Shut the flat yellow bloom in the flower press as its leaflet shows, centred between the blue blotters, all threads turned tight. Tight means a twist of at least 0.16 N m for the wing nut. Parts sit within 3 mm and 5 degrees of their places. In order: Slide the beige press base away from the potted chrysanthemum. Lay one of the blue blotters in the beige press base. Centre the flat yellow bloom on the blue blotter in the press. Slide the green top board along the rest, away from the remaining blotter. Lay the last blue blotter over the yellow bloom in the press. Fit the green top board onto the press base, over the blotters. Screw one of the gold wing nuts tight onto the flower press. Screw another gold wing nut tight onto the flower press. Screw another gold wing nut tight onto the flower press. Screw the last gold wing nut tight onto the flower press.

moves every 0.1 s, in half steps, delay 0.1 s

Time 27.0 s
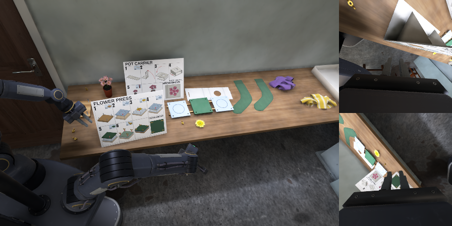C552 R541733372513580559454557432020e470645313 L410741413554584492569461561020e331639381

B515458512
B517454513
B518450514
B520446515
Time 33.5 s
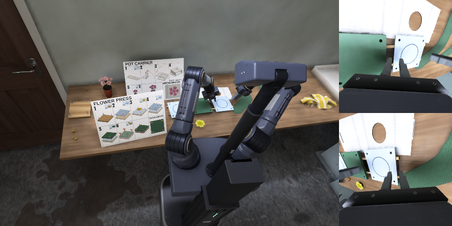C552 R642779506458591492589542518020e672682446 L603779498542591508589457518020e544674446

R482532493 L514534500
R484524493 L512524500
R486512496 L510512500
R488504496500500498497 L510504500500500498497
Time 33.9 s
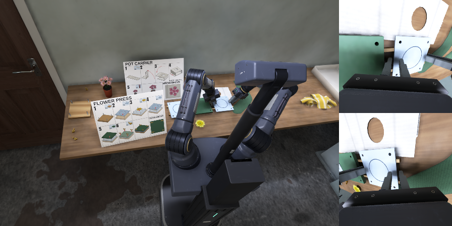C552 R638787505458590492589543517020e672685448 L606787499542591508589458517020e547680449

R490500496e502504500 L508500500
R492498498e504506500
R492498498500500502497e502506502 L506498498
hold
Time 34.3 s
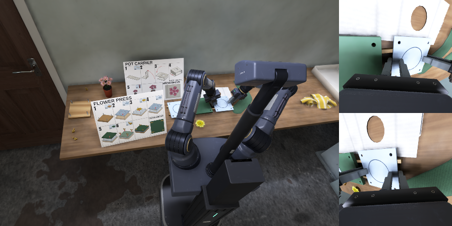C552 R637788505460591492590541516018e672686449 L608788500542591508589457517021e548681449

R492498498500500502497
hold
hold
L506496496500500498497
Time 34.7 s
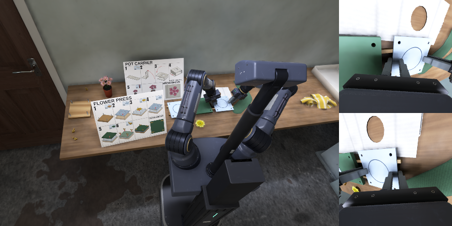C552 R637788505459591492589541517016e672686449 L608788500541591508589458517018e548681449

hold
hold
hold
hold
L506496498500500498497
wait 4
R488492496 L506492496
R488486496 L506484496
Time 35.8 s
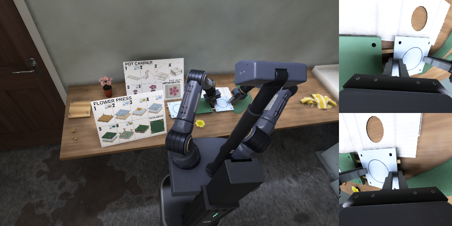C552 R637788505459591492590541516016e672686449 L608788500541591507589458517016e548681449

R488474498 L506472498
R490466498 L506464498
R490462498 L506462498
R490462496500500504500 L504462496502500496500
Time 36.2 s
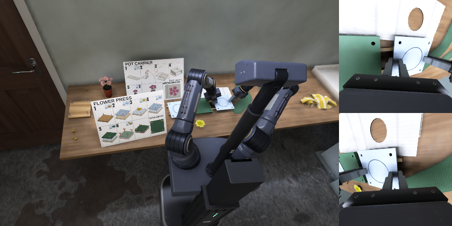C552 R637783505460591492590541517015e672683447 L608783500541591507589458517016e548678448

R488466498500500506500 L504466496
R490470498 L504468496500500496500
R492470498500500506500 L506470498500500494500
R492470498500500506500 L504472498502500494500
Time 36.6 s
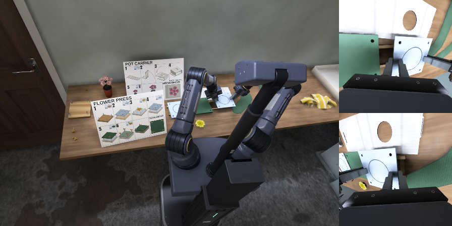C552 R637777505458590492589543517015e672679445 L608777500542590508589457517016e546674446

R490472496498500506500 L504470498502500494500
R490472496498500506497 L504470498
R492470496500498506500 L504470496500500494497
R492470498500498506500 L504470496
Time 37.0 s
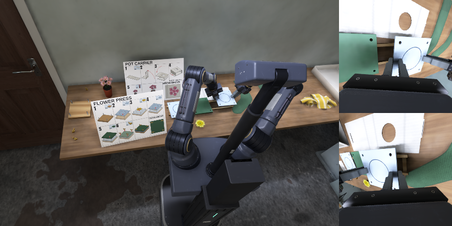C552 R637771505455589491588546516015e672677443 L607771500545589509587454517015e544671445

R492476498498500506500 L502474496500500496500
R492478498 L504478498502500496500
R492484498 L504484498
L504490498
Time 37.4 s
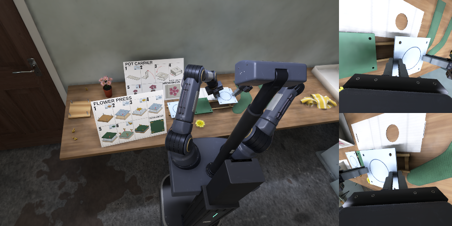C552 R638766505453588491586548516014e673676442 L607766500547588509586452517014e542668443

R492494498
hold
R490496496500500502497 L504496496500502498497
hold
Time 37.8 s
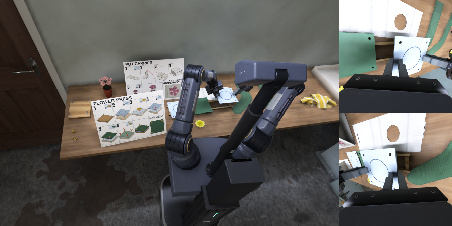C552 R638765505453588491586548516014e673676442 L607765500547588509586452517014e542668443

hold
hold
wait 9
B499502499
B498503499
